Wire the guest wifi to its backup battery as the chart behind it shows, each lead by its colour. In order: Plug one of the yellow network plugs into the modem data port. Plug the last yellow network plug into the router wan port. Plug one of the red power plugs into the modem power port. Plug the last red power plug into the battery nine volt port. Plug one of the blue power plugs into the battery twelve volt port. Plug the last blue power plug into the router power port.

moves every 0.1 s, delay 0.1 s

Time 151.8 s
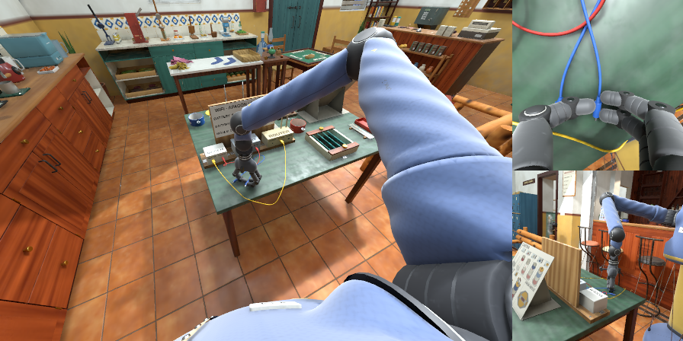C546 R486672397502600499593497464009t500483658i515515660m485515659e573525383

Rm500503500
Rm500501500
hold
R499500499
R499502500
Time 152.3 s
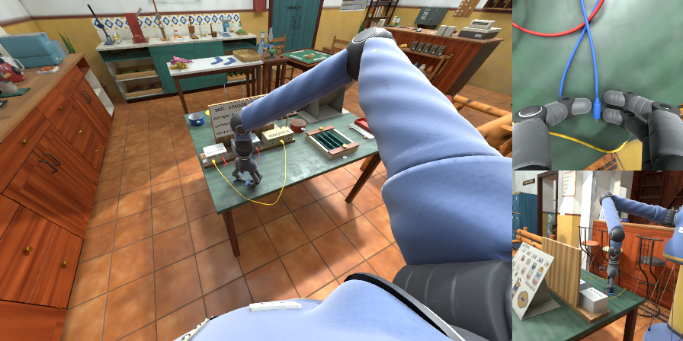C546 R486672397502600499593497464018t500479658i515519660m485519660e573525383

R500503500t500500501
R500503500
hold
hold
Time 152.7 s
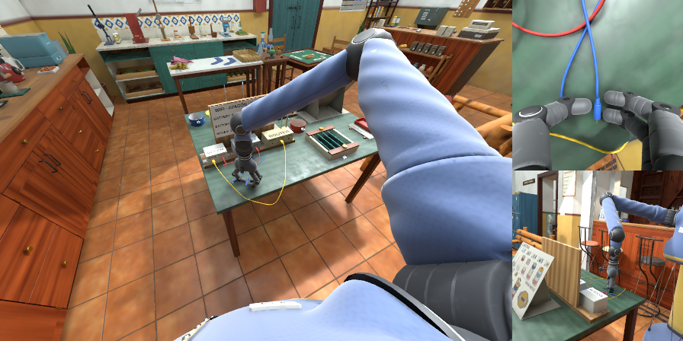C546 R486673398502600499593498464017t500480658i515519660m485519660e573526383

Rt500501501i500498500m500498500
R500502499t500504501i500495500m500495500
R500501499
Rt500503501i500496500m500495500
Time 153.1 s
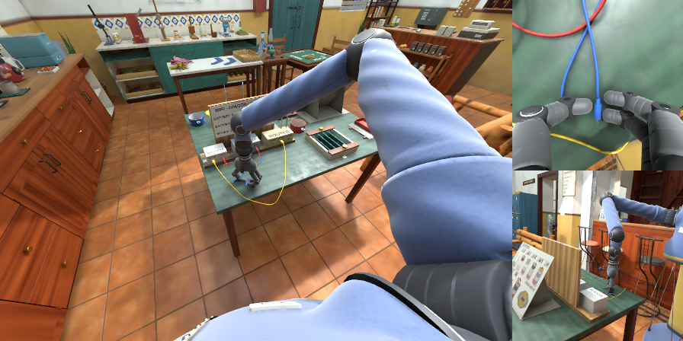C546 R486673398502600499593498464012t500482657i515516660m485517660e573526383

R501500498t500503501i500496500m500495500
Ri500496500
Rt500497501i500496501m500501500
Ri500495501
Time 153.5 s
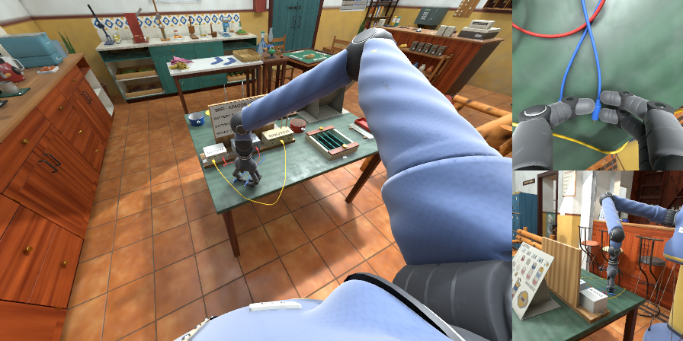C546 R486673398502600499593498464005t500485658i515512660m485513660e573525383

Ri500495500
R499500499i500495500
Rt500500501i500499500
Rt500507497i500496497m500495497
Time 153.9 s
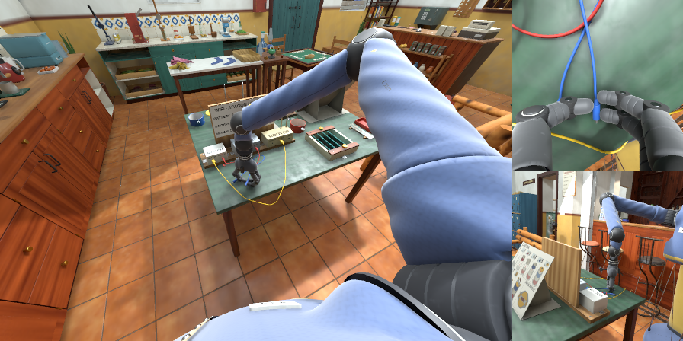C546 R486673398502600499593497464006t500482658i515507660m485515660e573525383

Rt500514493i500490494m500488494
Rt500520488i500485490m500483491
Rt500517490i500486492m500486493
Rt500517490m500486493
